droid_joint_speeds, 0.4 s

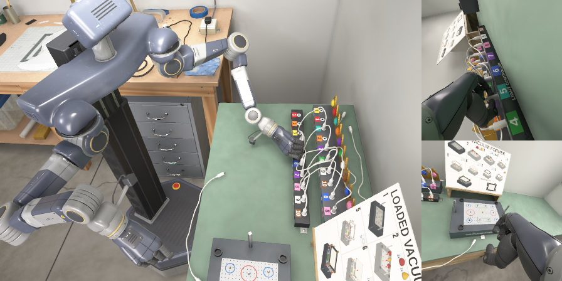R joints 89 81 -64 110 83 -78 33, 439 -353 258, 5 25 -97, 99 -17 0, 17, tips 17 25 106, 17 69 108, 7 44 74, -10 40 66, -22 39 59. L joints 57 76 -126 90 -35 -36 54, 612 280 46, 75 48 -45, -57 82 -7, 0, tips 17 -36 106, 19 -56 108, 7 -45 62, -11 -43 56, -22 -42 51. Torso joints 554. Base. Camera 792 -530 1032, -41 53 -74, 85 51 -11

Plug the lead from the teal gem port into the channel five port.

[0.01, 0.00, 0.00, 0.00, 0.00, 0.00, 0.00, 0.82, 0.000, 0.000, 0.000, 0.000, 0.000, 0.000, 0.000, 0.000, 0.000, 0.000, 0.000, 0.000, 0.000, 0.000, 0.000, 0.01, 0.02, 0.00, 0.04, 0.03, -0.01, -0.02, 0.82, -0.006, 0.069, 0.022, -0.011, -0.075, 0.025, 0.000, 0.004, 0.026, 0.000, 0.006, 0.019, 0.001, 0.006, 0.015, 0.000, 0.000, 0.000, 0.000]
